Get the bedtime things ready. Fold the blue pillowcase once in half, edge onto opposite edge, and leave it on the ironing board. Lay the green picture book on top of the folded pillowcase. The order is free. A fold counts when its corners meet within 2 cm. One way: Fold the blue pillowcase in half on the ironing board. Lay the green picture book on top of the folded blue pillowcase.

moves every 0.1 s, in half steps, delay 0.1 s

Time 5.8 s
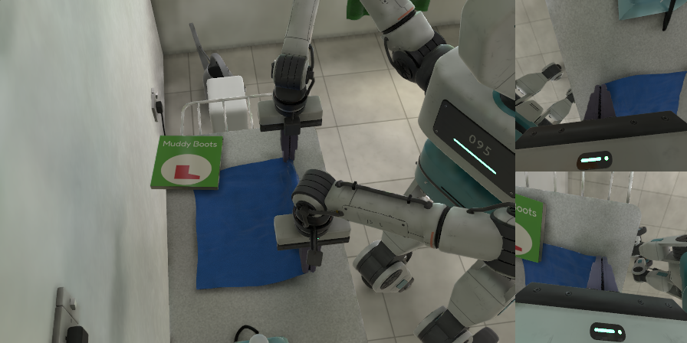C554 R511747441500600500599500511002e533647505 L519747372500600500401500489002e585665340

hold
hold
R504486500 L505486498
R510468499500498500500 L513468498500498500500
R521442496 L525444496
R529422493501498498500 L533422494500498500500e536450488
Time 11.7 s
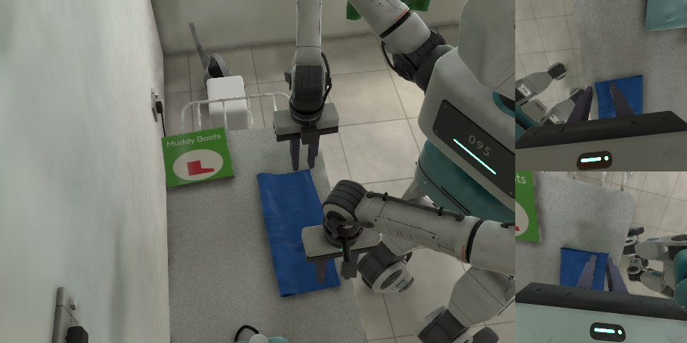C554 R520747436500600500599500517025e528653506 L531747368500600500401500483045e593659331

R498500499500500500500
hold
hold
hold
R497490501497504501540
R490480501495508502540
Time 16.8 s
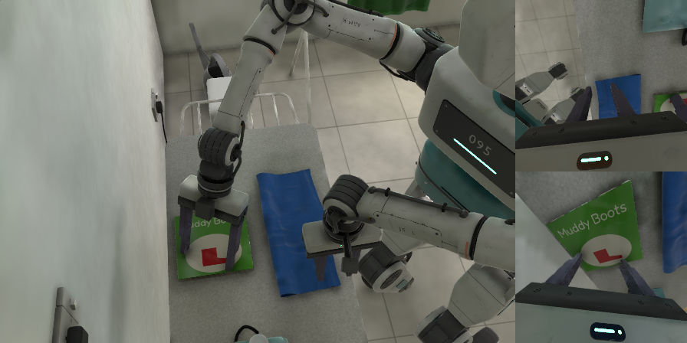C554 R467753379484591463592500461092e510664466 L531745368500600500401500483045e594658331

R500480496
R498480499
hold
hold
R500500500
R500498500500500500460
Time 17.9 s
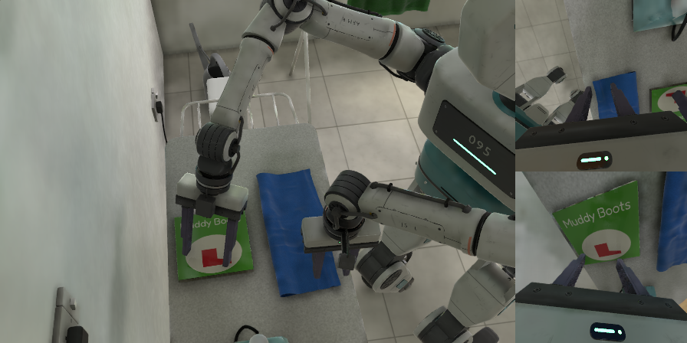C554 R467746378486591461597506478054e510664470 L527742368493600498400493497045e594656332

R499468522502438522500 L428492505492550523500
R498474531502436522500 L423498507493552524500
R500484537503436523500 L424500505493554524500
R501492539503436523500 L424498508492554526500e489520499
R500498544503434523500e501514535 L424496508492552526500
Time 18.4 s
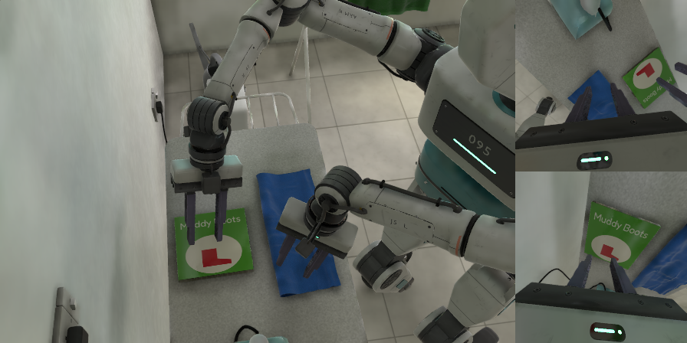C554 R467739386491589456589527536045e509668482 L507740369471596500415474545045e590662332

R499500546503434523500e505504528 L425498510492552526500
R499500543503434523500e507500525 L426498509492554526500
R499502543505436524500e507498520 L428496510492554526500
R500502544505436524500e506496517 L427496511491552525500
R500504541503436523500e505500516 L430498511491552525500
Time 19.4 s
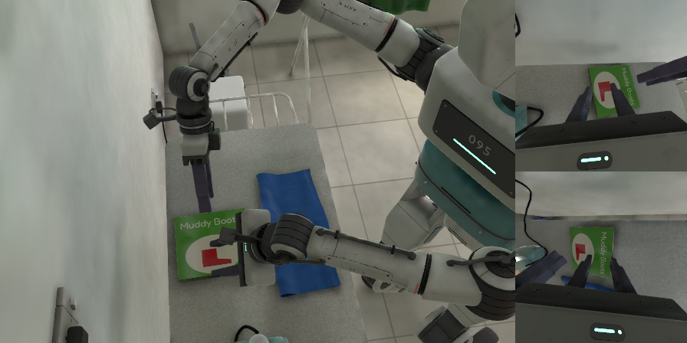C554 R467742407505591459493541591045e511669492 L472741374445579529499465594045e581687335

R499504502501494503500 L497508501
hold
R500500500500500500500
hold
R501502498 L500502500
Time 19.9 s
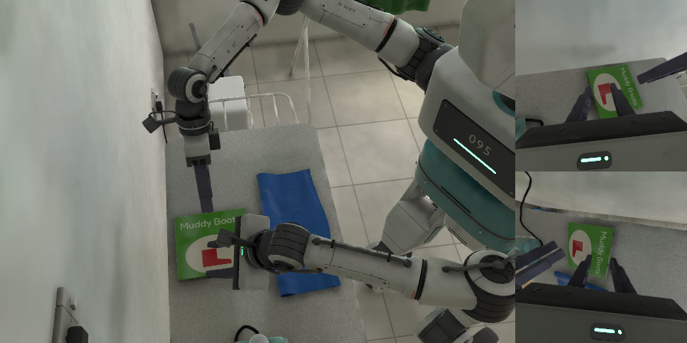C554 R467743408506591459487541590045e511670491 L471742374445577531504465594045e581688335

R502512497 L503512502
R502526492 L504526505
R503538490500498500500 L502536504
R502542492 L503540502500498500500
R502532497 L502530501
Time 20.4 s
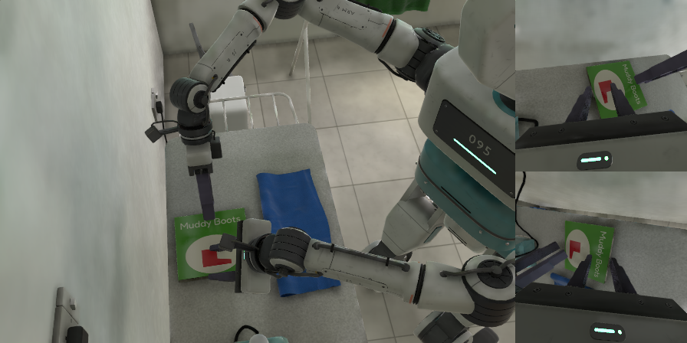C554 R467749406506591460487541590045e510671490 L471748375445577531503465594045e581690334

R501520498e499496493 L500518500
R500510496 L500508504
R501502489 L499502511
R502500485 L497500517
R503498483 L496500519
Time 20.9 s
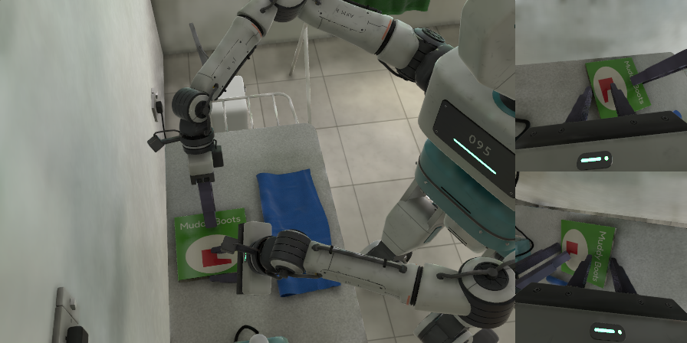C554 R468753404506591459487541590045e509671488 L471752377444577530503465594046e581693334

R504498481 L498498520
R503496479 L498496524
R504488481 L500490525
R503478483496498500500 L500480525
R504464484 L501466526
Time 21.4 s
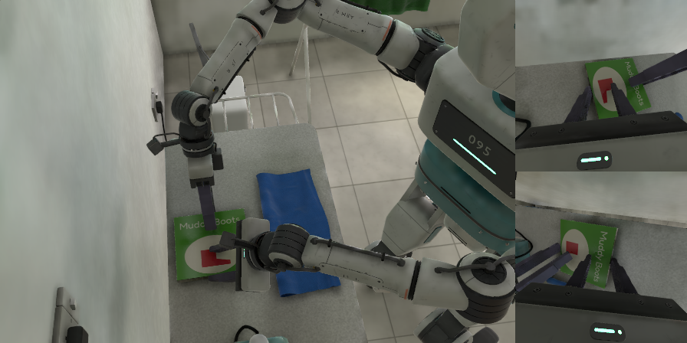C554 R468753403506592462487538591047e509670485 L471751377444578527501468595047e580691336

R504456484 L501458526e500480504
R504460484 L501462526e496480507
R505468482 L500474525
R505480482 L500486525
hold
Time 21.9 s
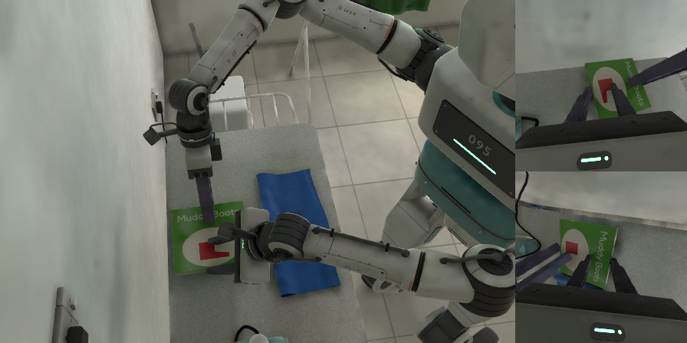C554 R468745403506593463487538592047e510667485 L471743377444579527501468595048e580686336

R504492484 L501496526
hold
R507492483 L503498527
R517494487 L514498528
R532494488 L528496532
R557492493 L551496536
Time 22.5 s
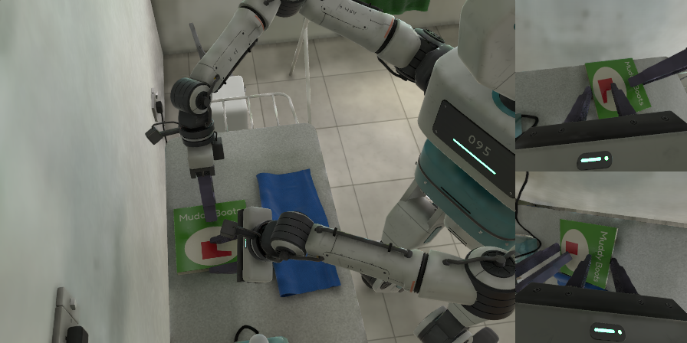C554 R470745404506593463487538592047e511666487 L474743377444579527501468595048e582685333

R579492499 L574496540506502501500
R590492503 L588496543e541458452
R595492503 L592496545e542456459
R595494503 L593498543e540460465
R593494502492496498500 L593498543e539462472
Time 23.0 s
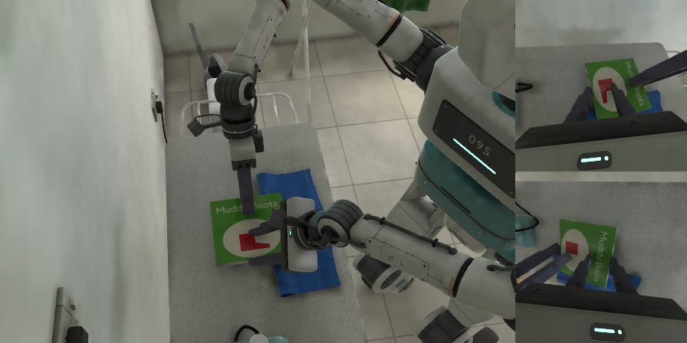C554 R493745409505593463486538592047e518663501 L496743382444579526500469595048e593672322

R592496504 L590500544
R584504502 L582506542
R562520496 L560522536509504500500
R537532491 L533536530
R518530489 L514532528
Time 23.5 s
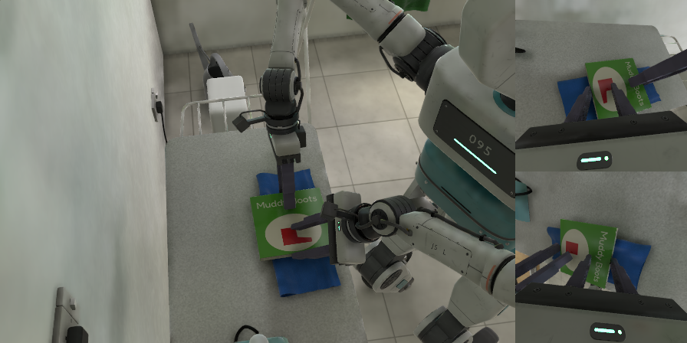C554 R511750412506593463486538591047e522664508 L514748386444579526499469595048e600667317

R507518488 L505518524e492512502
R502506492 L505506516
R500498500493498501500 L503500506
R499494506 L503496499
R500492509 L501494494
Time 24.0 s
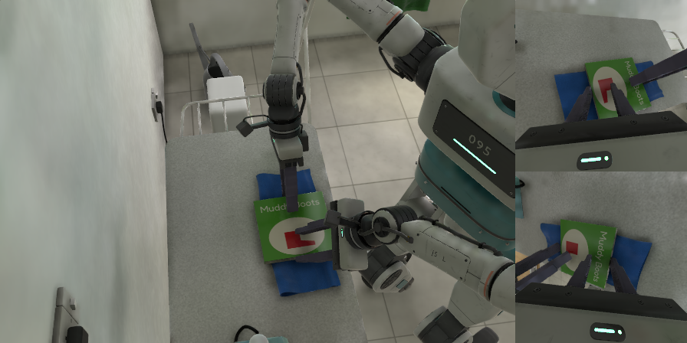C554 R511752413506592461485540590045e522667510 L515751386444578529501466594045e600669316

R501496507 L501496494
hold
R499500502 L501500498500500500500
hold
R500498500 L500498500
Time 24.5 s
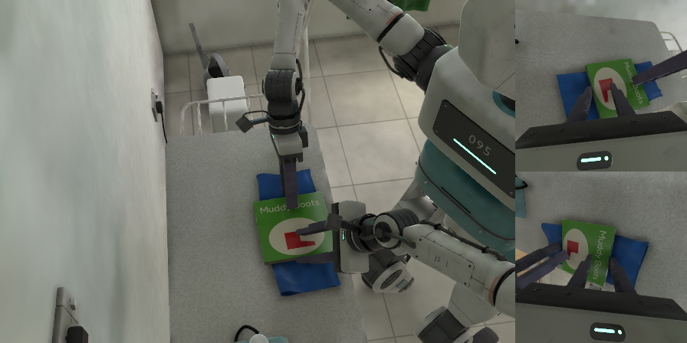C554 R511751414506591460485541590045e523668512 L516750385444578529501465594045e601669315

R500486500 L500486500
R501470503 L501470498
R505444519 L509444492
R510422535 L518422485e541460489
R512418539 L521416484
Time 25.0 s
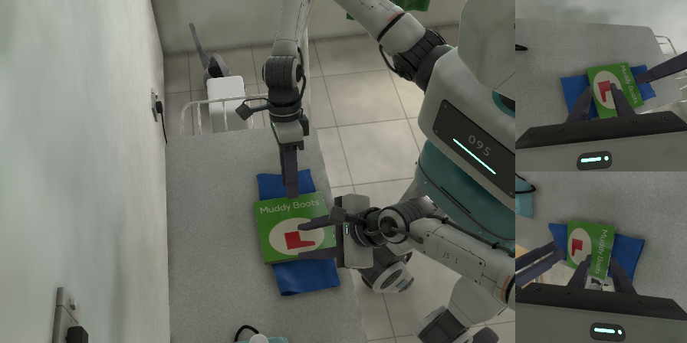C554 R512739419506591460485541590045e527670518 L518738383444577529501465594045e607663313

R512426536 L520426486
R508446527 L513448489
R505468516 L508468493
R501486507 L504486498
R499496502 L501496498
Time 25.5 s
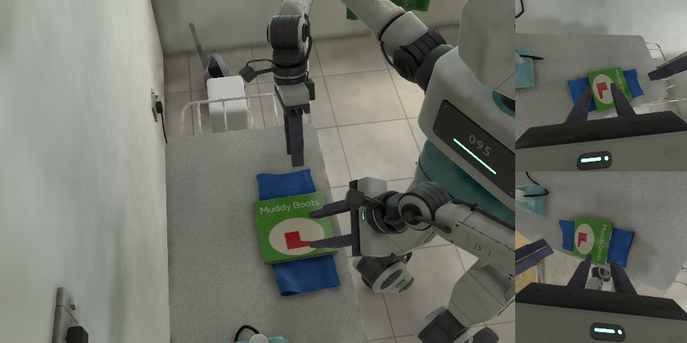C554 R514727425506591460485541590045e531674523 L521725381444577529502466594045e613659311

L498500499
hold
hold
hold
hold
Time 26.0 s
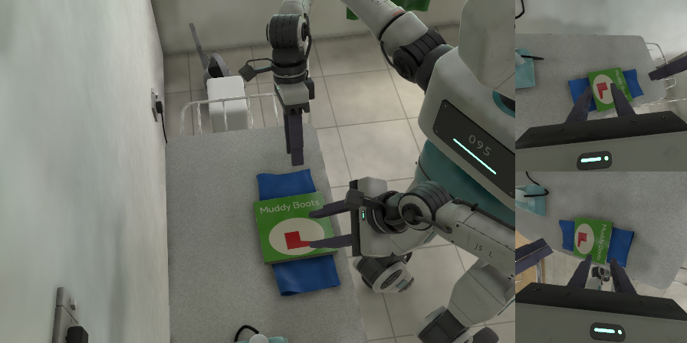C554 R514726425507591460485541590045e531674523 L521725381444577529501466594045e613659311

hold
hold
hold
hold
hold
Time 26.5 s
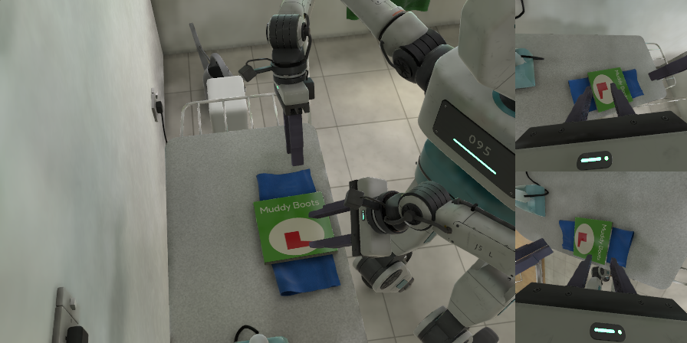C554 R514727425507591460485541590045e531674523 L521725381444577529501466594045e613659311

done
